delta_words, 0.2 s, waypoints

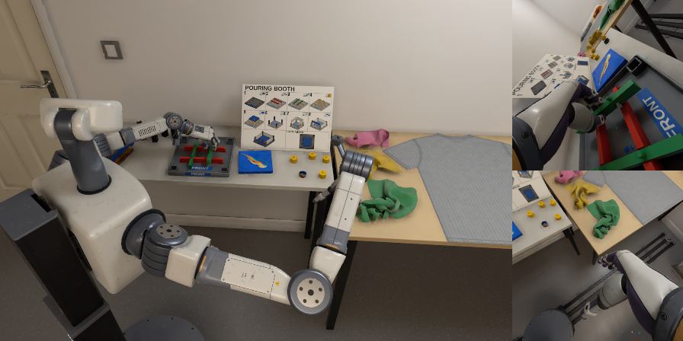R 217 772 773, -52 84 14, 79 42 44, 96, tips 15 -12 123, 21 106 124, 4 106 125, -13 107 122, -28 104 102. L -209 988 1324, 24 94 24, -97 23 7, 7, tips 15 -34 124, 24 -56 125, 6 -57 125, -10 -43 56, -22 -42 51. Base. Camera 1846, 0 65 76, 100 1 0

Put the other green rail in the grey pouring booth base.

R right 0t500500500i500500500m500500500r500500500l500500500 L down 3 near 1 tipleft 1 close 7t502485495i498508497m500507497r500500500l500500500 B500500500
